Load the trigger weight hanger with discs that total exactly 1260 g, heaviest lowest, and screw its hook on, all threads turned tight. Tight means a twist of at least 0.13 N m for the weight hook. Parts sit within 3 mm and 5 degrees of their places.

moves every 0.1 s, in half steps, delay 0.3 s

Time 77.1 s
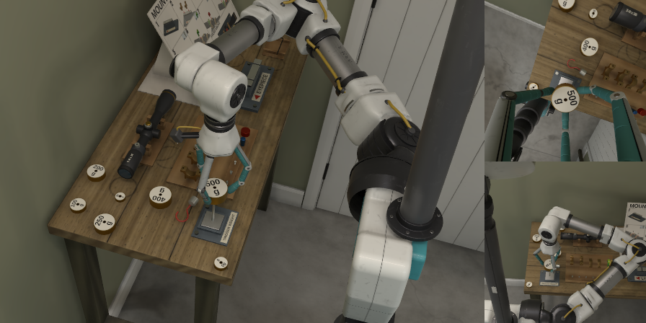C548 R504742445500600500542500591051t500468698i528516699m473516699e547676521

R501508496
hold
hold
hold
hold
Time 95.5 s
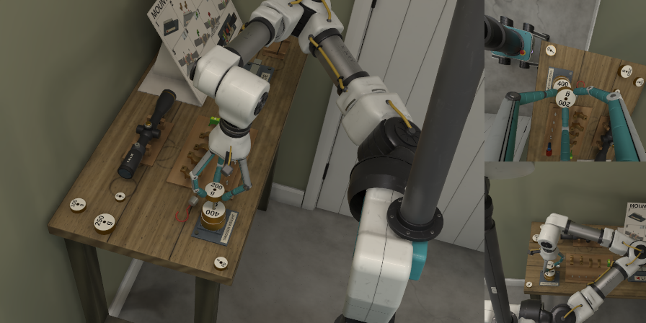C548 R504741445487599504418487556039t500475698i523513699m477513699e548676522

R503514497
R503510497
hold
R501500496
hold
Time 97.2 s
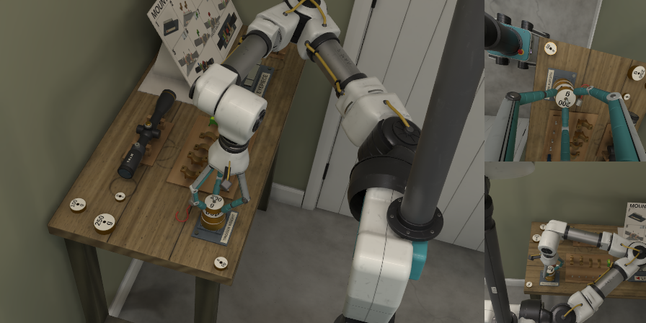C548 R504753444487599504418487556039t500475699i523513699m477513699e548681523

Rt500498500i501501500m499501500
Rt500498500i502501500m498501500
Rt500494500i504502500m496502500
Ri504502500m496502500
hold
Rt500498501
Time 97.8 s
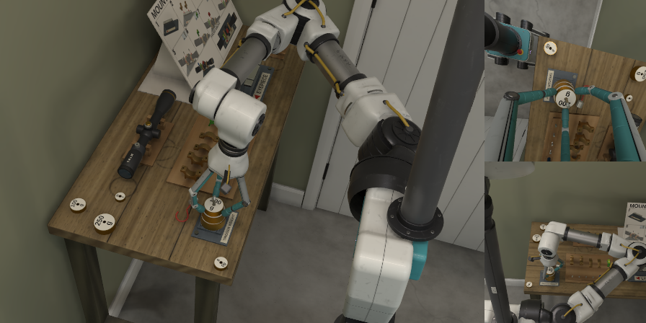C548 R504755444487599504418487556047t500471699i527515699m474515699e547682523

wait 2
R502476499
R499454498t500503500i498499500m502499500
R486430499500498500500t500503499i496498499m503498499
R465422500500496500500t500509498i489494498m511494498
R429444503502492500500t500501500i500500501m500500501e481482487
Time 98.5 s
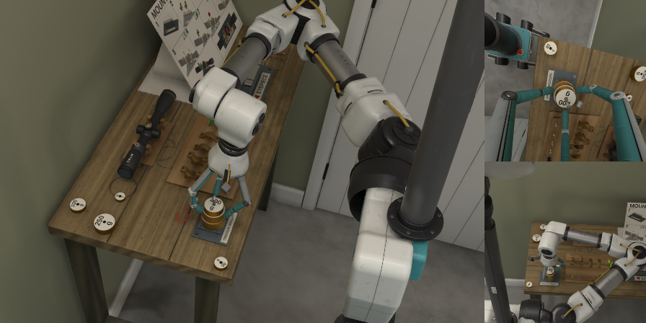C548 R504753444487599504418487556054t500466700i529517699m471517699e547682523

R397474507502488500500t500506499i493496499m507496499e467494482
R376502510502484499500t500497501i504502501m496502501e454506476
R365514512502484500500e451510473
R363520511502484500500
R361520513504484501500
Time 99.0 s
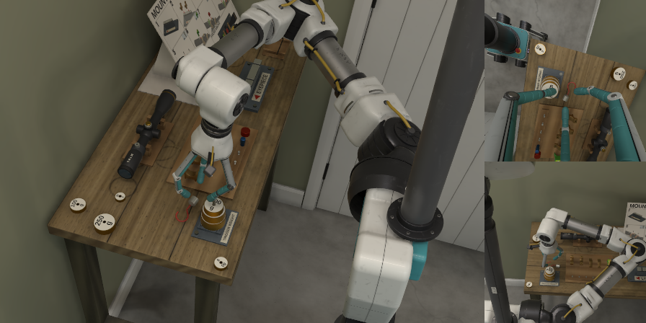C548 R490743446487599504415487551038t500474698i522512698m479513698e543678520

R361520513504482501500
R361520513504482501500
R363520511503482503500
R363520511503484503500
R363520513503484503500e436510443
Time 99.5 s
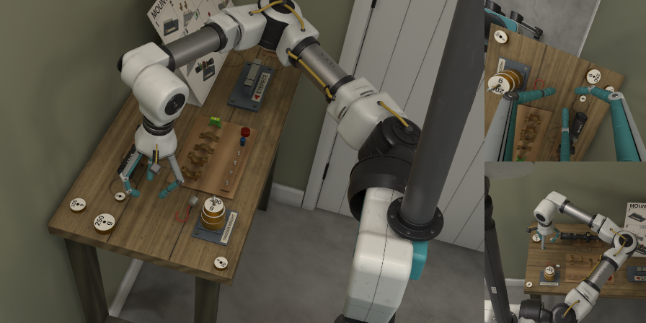C548 R463747448488599504410487541047t500470699i526515699m474515699e530680512

R365522512502484500500
R380528511501486502500
R401534508501488502500
R435540505
R465540502501494502500
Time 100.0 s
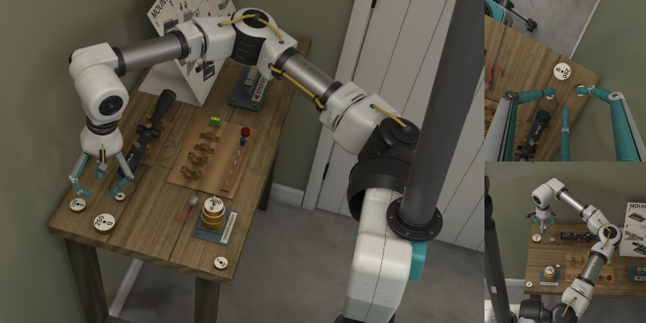C548 R435752451488599503406487531047t500470699i526515699m474515699e517683500

R486528499
R496514499
hold
hold
hold
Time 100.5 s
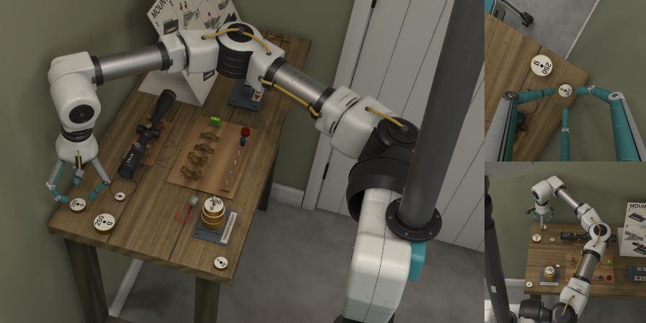C548 R427759452487599503405486527047t500470699i526515699m474515699e513687496

hold
R499514498
R496528499
R496540499
R496542499
R499538498
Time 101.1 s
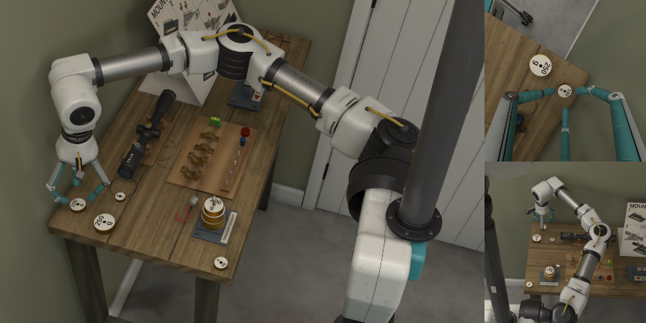C548 R426761452487599504405486527047t500470699i526515699m474515699e513688496

R501532496
R501520496502502500500
R501510496
hold
R501500496500500500500t500502500i498499500m502499500
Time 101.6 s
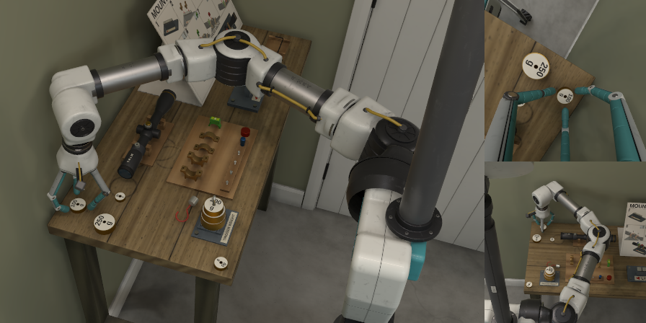C548 R426769452487599504405486527047t500470699i526515699m474515699e512692495

Rt500504500i496498500m504498500
hold
R500498498t500504500i496498500m503498500
Ri496498499m503498499
Rt500507499i491495498m509495498
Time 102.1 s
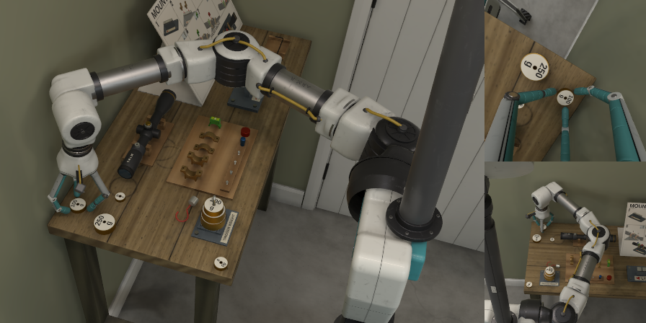C548 R426769452487599504405486527040t500474699i523513699m478513699e512692495

R502498499t500511497i487492496m514492496
Rt500510497
R504498499
R516498500t500508498m511493497
R532498504
R546498505m511492497
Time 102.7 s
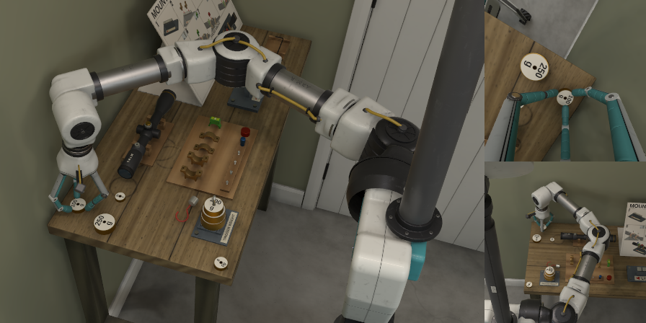C548 R426769452487599504405486527032t500477699i519511699m481512699e512692495

R552498507
R546498505
R538498503t500506499i491496498m507494498
R526498502t500502499i497499499m502498499
Rt500499500i501500500m500501500
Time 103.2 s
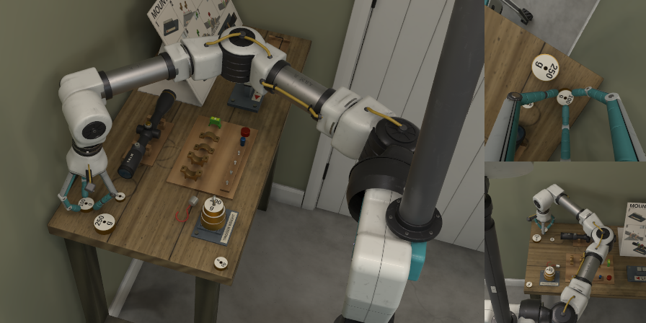C548 R432769453486599504405486527032t500477699i519511699m481512699e517691501

Rt500499500i501500500m499501500
R503498497t500498500i502501500m499501500
Rt500498500i502501500m498501500
Rt500496500i503502500m497502500
Rt500498500
